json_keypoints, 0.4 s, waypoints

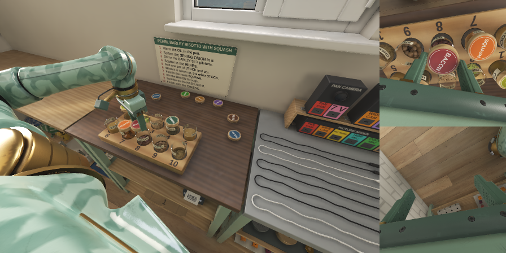R 29 -605 729, 0 -1 -100, -1 100 -1, 110. L 320 435 956, 0 -1 -100, 10 100 -1, 55. Base. Head 40 45. Camera 154 52 1311, 54 45 -71, 64 -77 0
{"right": {"points": [28.2, -603.8, 848.6, 29.3, -669.9, 729.2, 28.0, -540.0, 727.9]}, "left": {"points": [319.3, 436.2, 1075.9, 323.3, 472.5, 955.6, 316.0, 398.2, 956.2]}, "base": [0.0, 0.0, 0.000], "head": [0.699, 0.787]}

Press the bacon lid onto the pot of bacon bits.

{"right": {"points": [28.3, -604.0, 848.4, 29.4, -670.1, 729.1, 28.1, -540.1, 727.8]}, "left": {"points": [319.4, 434.7, 1066.1, 322.7, 463.9, 945.9, 316.8, 403.9, 946.3]}, "base": [0.0, 0.1, 0.000]}
